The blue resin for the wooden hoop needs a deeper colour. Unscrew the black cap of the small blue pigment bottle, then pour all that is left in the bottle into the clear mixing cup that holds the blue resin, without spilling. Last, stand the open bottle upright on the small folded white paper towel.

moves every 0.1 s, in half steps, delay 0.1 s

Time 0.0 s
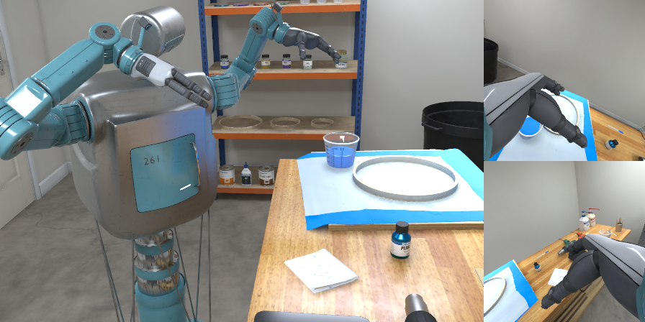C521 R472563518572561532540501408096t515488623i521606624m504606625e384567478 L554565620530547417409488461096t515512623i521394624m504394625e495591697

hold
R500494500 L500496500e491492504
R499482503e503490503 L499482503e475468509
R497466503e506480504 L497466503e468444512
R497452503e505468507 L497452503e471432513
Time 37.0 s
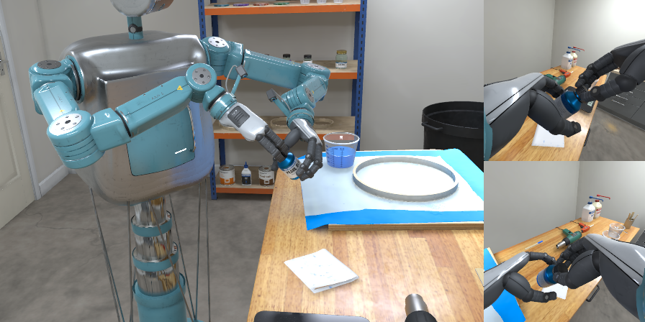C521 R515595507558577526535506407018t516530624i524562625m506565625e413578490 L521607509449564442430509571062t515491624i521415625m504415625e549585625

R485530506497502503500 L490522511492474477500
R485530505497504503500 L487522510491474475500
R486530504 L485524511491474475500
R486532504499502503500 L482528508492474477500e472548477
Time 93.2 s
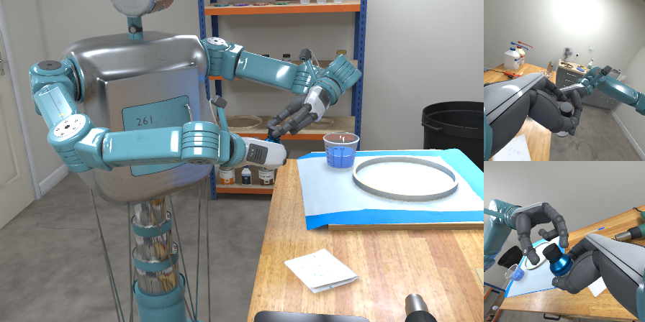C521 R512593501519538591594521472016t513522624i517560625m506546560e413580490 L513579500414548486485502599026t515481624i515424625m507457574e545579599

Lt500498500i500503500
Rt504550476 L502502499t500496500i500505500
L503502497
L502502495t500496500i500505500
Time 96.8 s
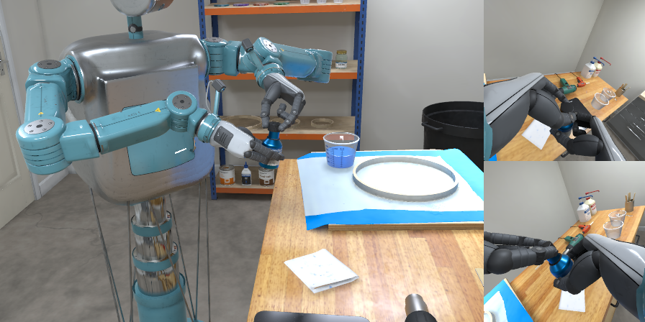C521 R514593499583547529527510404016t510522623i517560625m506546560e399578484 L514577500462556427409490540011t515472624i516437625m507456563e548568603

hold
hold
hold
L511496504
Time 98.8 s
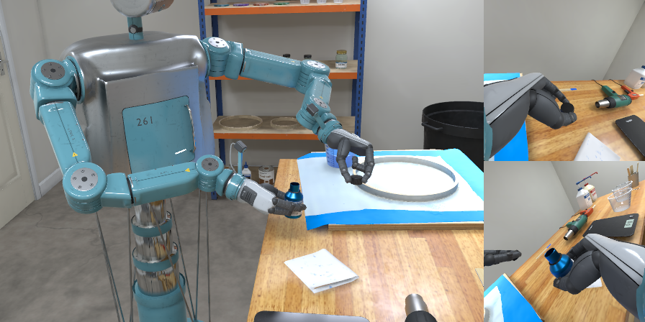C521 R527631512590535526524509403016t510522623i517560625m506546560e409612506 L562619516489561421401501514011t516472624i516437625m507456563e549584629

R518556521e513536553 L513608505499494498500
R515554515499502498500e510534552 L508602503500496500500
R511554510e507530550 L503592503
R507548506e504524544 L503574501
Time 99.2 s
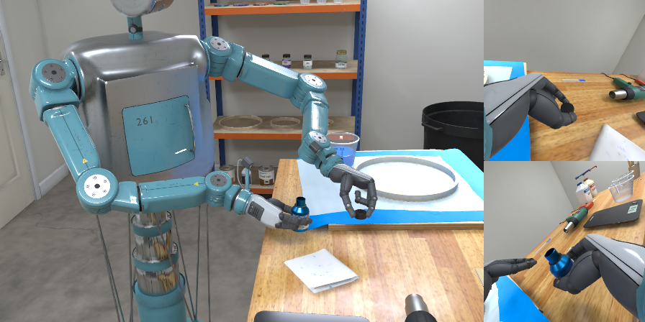C521 R531643516591533524523509403016t510522623i517560625m506546560e412620516 L565642517494561421401502510011t516472624i516437625m507456563e546594627

R502542505e502518534 L500560500
R502530504e503510521 L500540500e481534496
R500518500 L500524500e485528500
R500508500 L501512502
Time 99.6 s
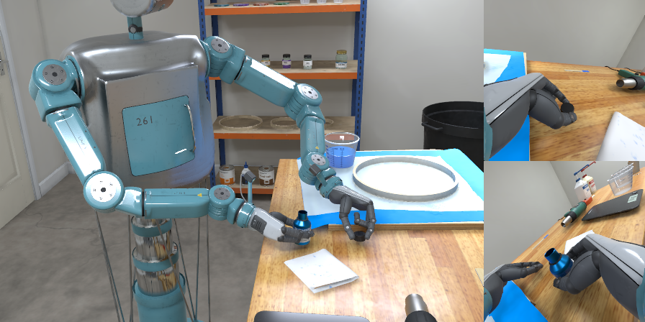C521 R533652517591533524523509403016t510522623i517560625m506546560e413623524 L565655517494561421400502510011t516472624i516437625m507456563e542602625

Rt509551475
hold
hold
L500502500
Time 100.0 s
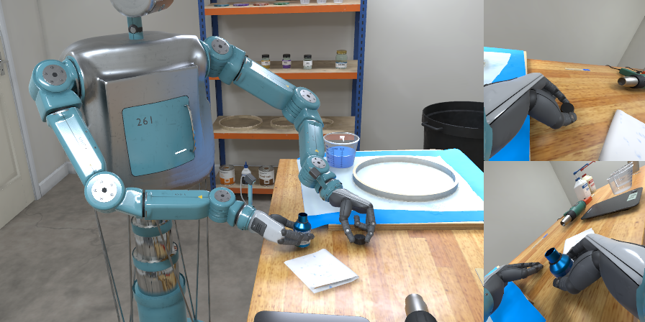C521 R533653517591533524522509403016t511522624i517560625m506546560e413624524 L565657517494561421400502509011t516472624i516437625m507456563e541603625

L502506499
L500510500
L500512500
L500512500e489514500
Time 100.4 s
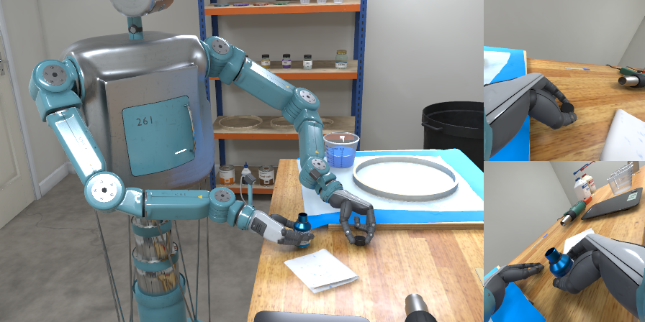C521 R533653517591533524522509403016t511522624i517560625m506546560e413624524 L565658517494561421400502509011t516472624i516437625m507456563e540604624

L500510500e487518501
L500512500
R500500500 L500500500
Lt500483495i502517494m500499500
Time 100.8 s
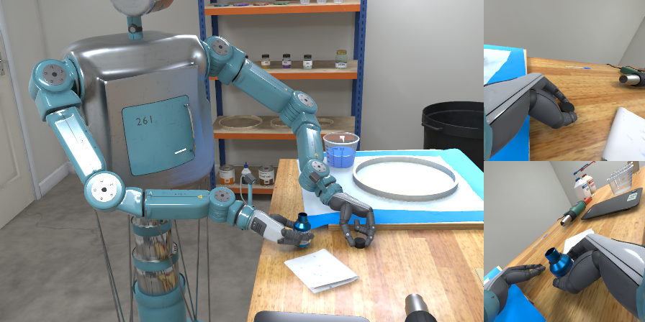C521 R532653517591533524523508403016t511522624i517560625m506546560e413624524 L565659517494561421400503509011t518472624i516438625m507456563e538606624

hold
hold
hold
hold
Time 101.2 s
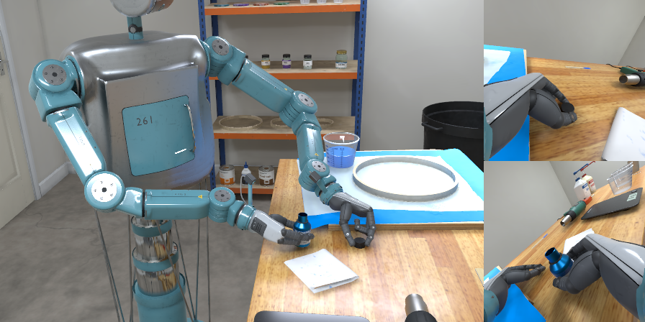C521 R532653517591533524522509403016t511522624i517560625m506546560e413624524 L565659517494561421400502509012t517472624i516438625m507455563e538606625

Lt500484495i502516495
R500502500 Lt500492498i501508498
R500508500 L500500500t500501500i501500500
R500512500 L500498500i500499500
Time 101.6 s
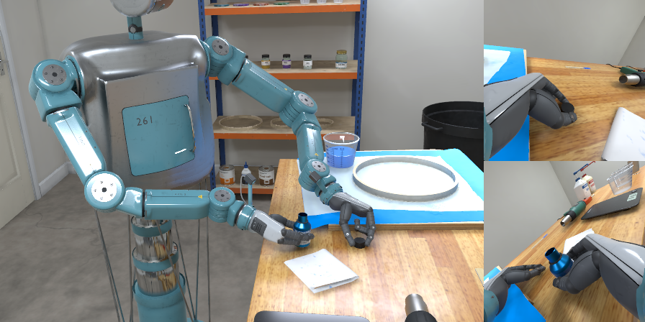C521 R533653517591533524522508403016t511522624i517560625m506546560e413624524 L565659517494561421400502509012t517472624i516437625m507455563e538606625

R500512500 Lt500502500i500498500
R500510500 L500498500t500502500
R500512500e504496500 L500496500t500503500i500497500
R500514500e505494496 L500496500t500508500i500490500m500501504
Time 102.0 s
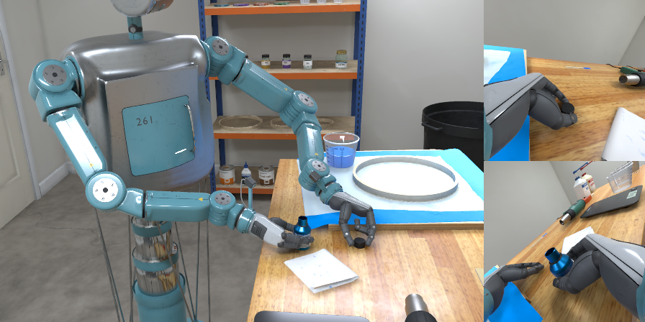C521 R533655517591533524523508403016t511522624i517560625m506546560e413624526 L565659517494561421400502509016t516475624i516435626m507455563e539606625

R500500500e499504503 L500502500t499510500i499488500m500501506
Lt499507500i499490500
Lm499500506
Lm499500505
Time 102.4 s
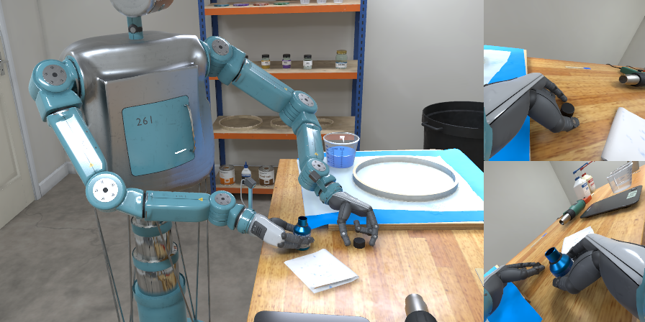C521 R533655517591533524522508403016t512522624i518560625m506546560e413624526 L565659517494561421400502509029t516484624i515424626m507456568e539606625

Lm500501505
hold
Rt502523494i504466482m498493504
Rt497483500i499499498
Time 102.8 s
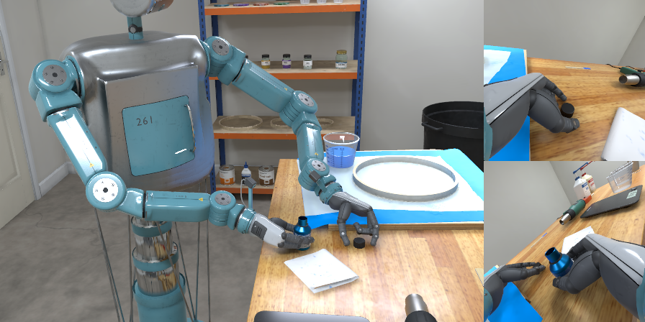C521 R533655517591533524522508403016t512522624i518560625m506546560e413624526 L565659517494561421400502509031t516485624i515422626m506457574e539606625

Rt497479500i497513499m497493504
Rt497480499i497512499m498495506
Rt498488499i497515499m499497507
Rt500501500i498518500m501501502
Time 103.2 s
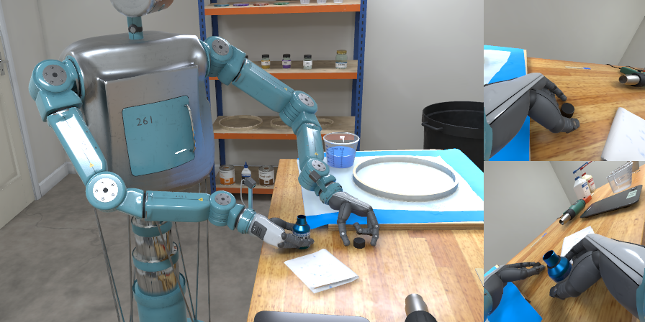C521 R533655517591533524522509403035t509503624i515567624m503538564e413624526 L565659517494561421400502509031t516485624i515422626m507457574e539606625

Rt501507500i499513501m502503498
Ri501508502
Rt501504500i504501501
Rt501502501i505500501
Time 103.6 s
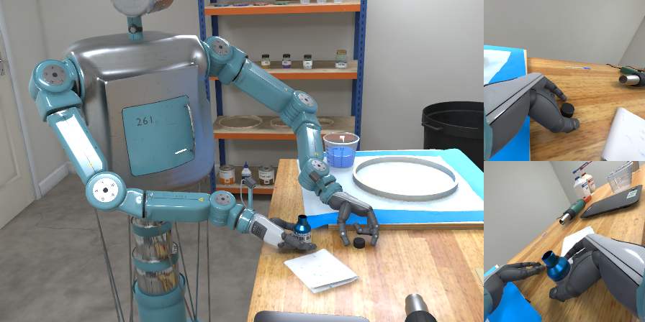C521 R533655517591533524522509403041t509505624i514583625m505540565e413624526 L565659517494561421400502509031t516485624i515422626m507457574e539606625

Ri505500500
hold
Rt501501500
R499500503i501500500 L500498500
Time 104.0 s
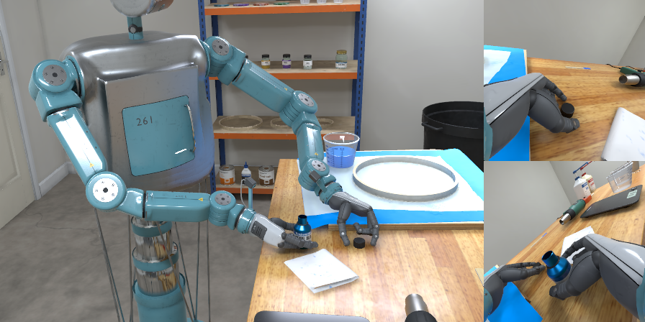C521 R533655517591533524522509403040t510507624i519583625m505540564e413624526 L565659517494561421400502509031t516485624i515422626m507457574e539606625

R497500508i501500500 L500492500
R494498511 L499484503
R487494506 L492472508498500501500
R474490496 L487464515494502501500
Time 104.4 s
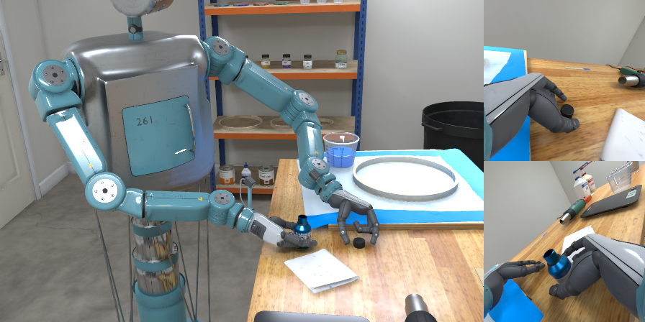C521 R532655519591533524523509403039t511507624i521583625m505540564e412625526 L565657517494561421400502509031t516485624i515422626m507457574e539605626

R454482485 L477462521492504501500
R437474477499502503500e437502456 L469464529490504502500
R423464471497506508500e431494448 L462466532490504502500
R416458469495510513500e433488447 L457476537491504504500
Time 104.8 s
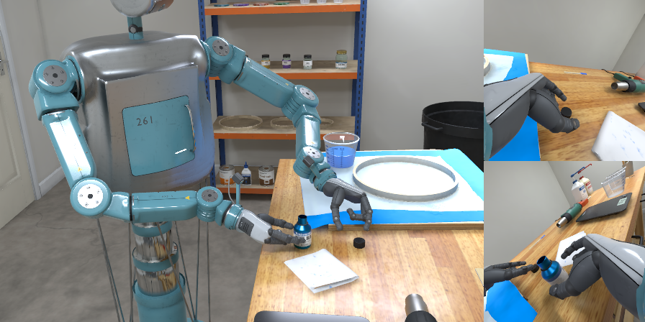C521 R523651516591534523522508403039t511507624i521583625m505540564e403626520 L560649522492557418401502511031t516485624i515422626m507457574e541603633

R416454467494512516500e437484451 L456480535491504504500e492502545
R418454464493512518500e444480457 L454486536490504502500e481516546
R419452461493512518500e447476460 L452490535492502501500e473524547
R419452461494512516500e448474462 L449496533492502501500e467528545
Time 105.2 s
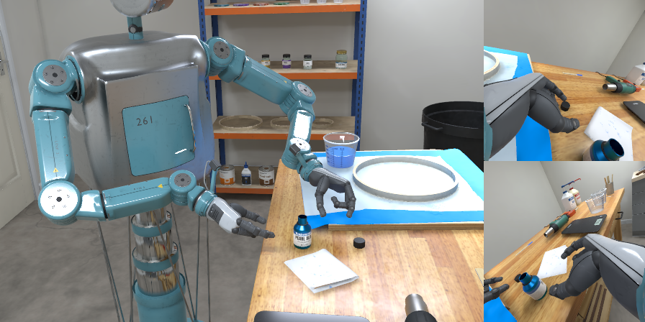C521 R505642509588545514513506401039t511507624i521583625m505540564e389623510 L551644529489551415401501514031t516485624i515422626m507457574e539603643

R420450459494512516500e451472465 L448500532490504502500e462530543
R422450458494512516500e452468466 L449506527490504502500e459532540
R424450457494512516500e452464466 L453510523e457534530
R429454459495510513500e457466471 L462510517496500502500e461530522
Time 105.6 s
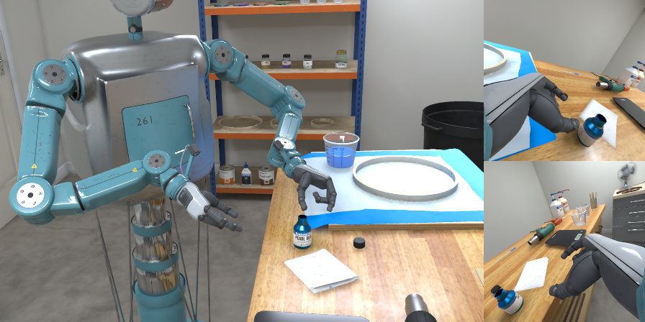C521 R488632500583555505504503400039t511507624i521583625m505540564e378617502 L540644536486545412401500516031t516485624i515422626m507457574e531609652

R449466468495508509500e467474480 L474510510e471524513
R471480480498504505500 L484506503e481516506
R490490491499502503500 L494504501e490508502
hold
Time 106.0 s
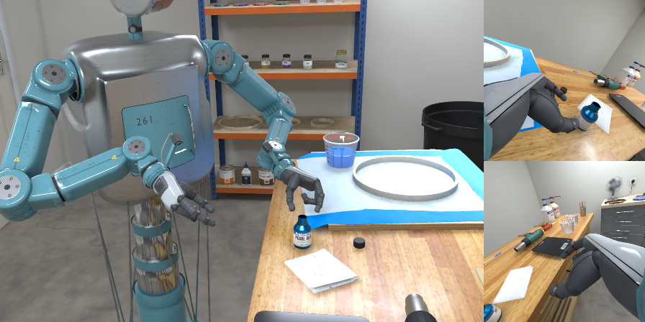C521 R476625494579561499498500400039t511507624i521583625m505540564e371611498 L534646538486544411401500516031t516485624i515422626m507457574e525614655

R500500500
hold
Li500499500
Lt499504501i501494501m499500507
Lt499513501i503484501m498495525
Lt500522500i505477500m498470545
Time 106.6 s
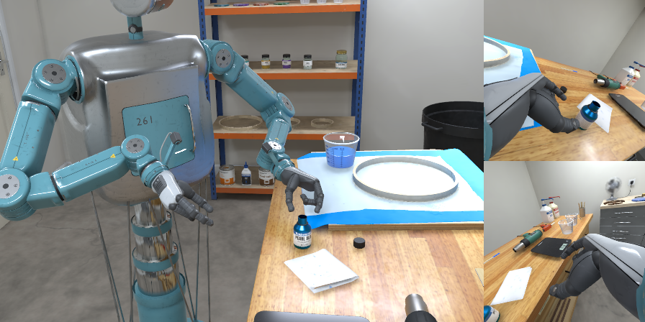C521 R476625493579562498498500400039t511507624i521583625m505540564e371611498 L534646538486544411401500516034t515487625i515419626m506457578e524615655

Lt500523498i505479498m499448543
Lm501447527
Lt500508498m498461508
Lm499480500
